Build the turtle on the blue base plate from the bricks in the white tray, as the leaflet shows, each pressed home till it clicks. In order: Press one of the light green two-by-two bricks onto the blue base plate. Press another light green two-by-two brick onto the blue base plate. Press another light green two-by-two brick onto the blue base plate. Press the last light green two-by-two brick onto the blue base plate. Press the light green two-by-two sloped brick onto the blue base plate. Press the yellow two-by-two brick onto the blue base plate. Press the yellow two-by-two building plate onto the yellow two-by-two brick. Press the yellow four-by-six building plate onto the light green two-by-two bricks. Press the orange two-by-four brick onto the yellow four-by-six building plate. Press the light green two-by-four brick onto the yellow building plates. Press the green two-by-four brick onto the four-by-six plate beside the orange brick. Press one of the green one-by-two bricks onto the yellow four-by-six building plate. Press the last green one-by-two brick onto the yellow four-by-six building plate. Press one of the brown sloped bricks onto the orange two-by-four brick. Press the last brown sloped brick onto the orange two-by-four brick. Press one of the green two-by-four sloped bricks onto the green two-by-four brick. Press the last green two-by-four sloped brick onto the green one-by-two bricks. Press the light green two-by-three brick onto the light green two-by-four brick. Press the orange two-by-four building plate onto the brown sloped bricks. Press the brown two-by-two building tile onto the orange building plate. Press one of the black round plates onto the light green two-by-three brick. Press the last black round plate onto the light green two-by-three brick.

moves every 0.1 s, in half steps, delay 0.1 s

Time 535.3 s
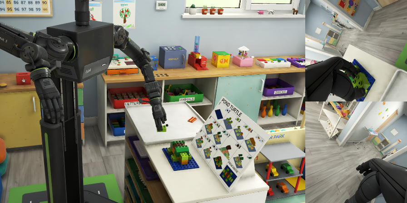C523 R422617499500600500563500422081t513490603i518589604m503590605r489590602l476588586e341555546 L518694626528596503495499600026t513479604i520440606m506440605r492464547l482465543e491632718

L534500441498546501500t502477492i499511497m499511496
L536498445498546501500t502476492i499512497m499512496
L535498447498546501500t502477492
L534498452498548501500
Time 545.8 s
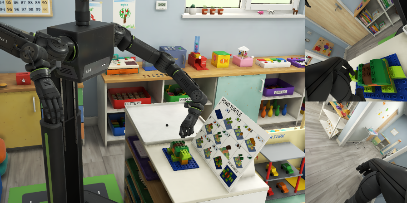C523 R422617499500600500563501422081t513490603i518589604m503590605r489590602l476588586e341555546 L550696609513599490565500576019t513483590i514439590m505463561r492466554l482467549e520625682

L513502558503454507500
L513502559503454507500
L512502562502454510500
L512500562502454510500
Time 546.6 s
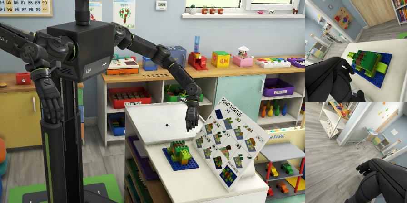C523 R422617499500600500563501422081t513490603i518589604m503590605r489590602l476588586e341555546 L555696629506600499516500599026t513488591i513434591m505463562r492466555l482467550e514621702

L514500572499452509500
L515502574499454509500
L516502576499454507500
L517502579499454507500
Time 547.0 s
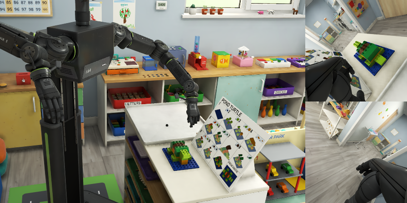C523 R423617499499600500563501422081t513490603i518589604m503590605r489590602l476588586e341555546 L557696639502600500492500600026t513488591i513434591m505463562r492466555l482467550e511616710

L517502584497454508500
L516502588497454508500
L518502592497454508500
L519500596497452508500
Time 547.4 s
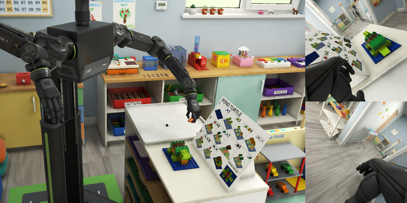C523 R423617499500600500563501422081t513490603i518589604m503590605r489590602l476588586e341555546 L560696655496600498462500593026t513488591i513434591m505463562r492466555l482467550e507613717

L521502604495452509500
L522502612494454507500
L524502624494454507500
L525504630495456504500
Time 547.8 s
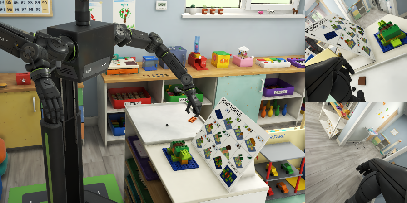C523 R423617499500600500563501422081t513490603i518589604m503590605r489590602l476588586e341555546 L563696671493600494438500578026t513488591i513434591m505463562r492466555l482467550e503609723

L526508634495460504500
L528518633497466503500
L524536618497474503500
L519554596498482501500
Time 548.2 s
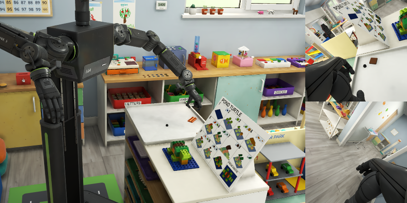C523 R422617499500600500563500422081t513490603i518589604m503590605r489590602l476588586e341555546 L568697694491599489421500561026t513488591i513434591m505463562r492466555l482467550e499608726

L511566565500488500500
L504566537
L500550515502496499500
hold
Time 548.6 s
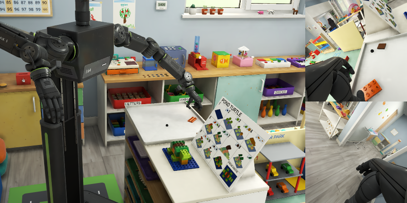C523 R423617499500600500563500422081t513490603i518589604m503590605r489590602l476588586e341555546 L571706707492599486416500554026t513488591i513434591m505463562r492466555l482467550e499618722

hold
L499504498500500500500
hold
hold
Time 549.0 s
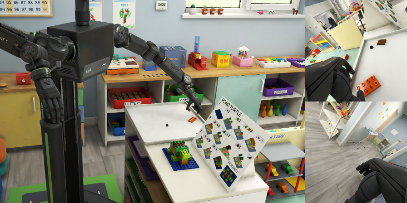C523 R422617499500600500563500422081t513490603i518589604m503590605r489590602l476588586e341555546 L571709707492599487416500554026t513488591i513434591m505463562r492466555l482467550e499621720

hold
L495520493e493520494
L493540488499502498500e492538480
L494552490e493552466
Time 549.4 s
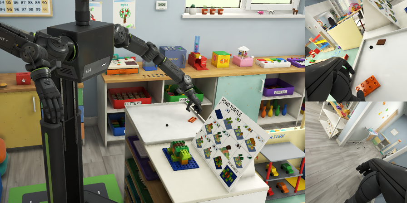C523 R422617499499600500563500422081t513490603i518589604m503590605r489590602l476588586e341555546 L571711707492599486416500554026t513488591i513434591m505463562r492466555l482467550e499622719

L496554495e502550456
L497546499e505540459
L497536499e507528465
L498526501
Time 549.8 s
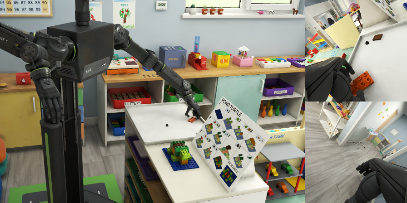C523 R423617499499600500563500422081t513490603i518589604m503590605r489590602l476588586e341555546 L570719706492599486416501554026t513488591i513434591m505463562r492466555l482467550e499631712

L500520500
hold
hold
hold
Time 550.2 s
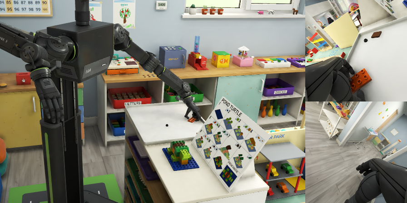C523 R422617499500600500563500422081t513490603i518589604m503590605r489590602l476588586e341555546 L570721705492599486416501554027t513488590i513434591m505463562r492466555l482467550e501634707

hold
Lt500497500i500503500
Lt501495500i501505500
hold
Li500505500
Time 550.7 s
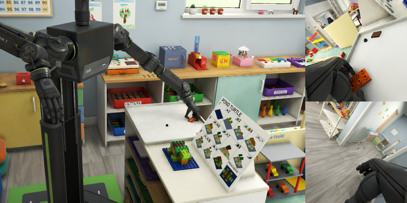C523 R422617499500600500563500422081t513490603i518589604m503590605r489590602l476588586e341555546 L570722705492599486416501554022t514485590i514437591m505463562r492466555l482467550e501634707

Lt500498500i500505500
hold
Lt499500500i500501500
Lt500493499i501508497m500500499r500500499l500500499
Lt501483495i503517492m500500497r500500497l500500498
